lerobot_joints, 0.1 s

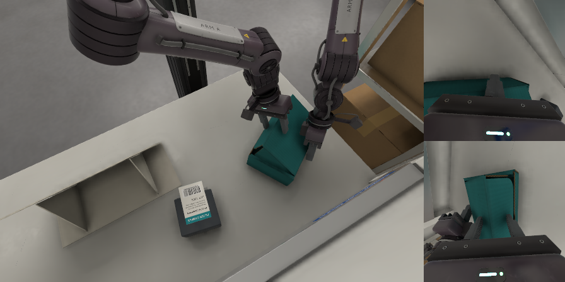R joints 89 25 -120 100 -46 -25 51, 506 -51 149, 38 13 -92, -87 -30 -40, 53. L joints 76 8 -121 56 -27 -2 -14, 635 -3 76, 38 -30 -88, 29 -86 42, 0. Torso joints 932. Base. Camera 665 -385 734, -38 23 -90, 62 79 -6
{"right_j1.pos": 88.9, "right_j2.pos": 24.7, "right_j3.pos": -119.7, "right_j4.pos": 100.0, "right_j5.pos": -45.7, "right_j6.pos": -25.4, "right_j7.pos": 51.1, "right_grip.pos": 48, "left_j1.pos": 75.8, "left_j2.pos": 8.3, "left_j3.pos": -120.9, "left_j4.pos": 56.0, "left_j5.pos": -26.7, "left_j6.pos": -2.4, "left_j7.pos": -14.2, "left_grip.pos": 0, "t1.pos": 931.6, "forward.pos": 0.0, "left.pos": 0.0, "turn_left.pos": 0.0}

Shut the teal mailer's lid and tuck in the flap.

{"right_j1.pos": 87.4, "right_j2.pos": 27.2, "right_j3.pos": -122.2, "right_j4.pos": 103.0, "right_j5.pos": -37.0, "right_j6.pos": -33.4, "right_j7.pos": 47.2, "right_grip.pos": 46, "left_j1.pos": 75.8, "left_j2.pos": 8.2, "left_j3.pos": -120.9, "left_j4.pos": 55.9, "left_j5.pos": -26.7, "left_j6.pos": -2.3, "left_j7.pos": -14.2, "left_grip.pos": 0, "t1.pos": 931.5, "forward.pos": -0.1, "left.pos": 0.1, "turn_left.pos": 0.0}
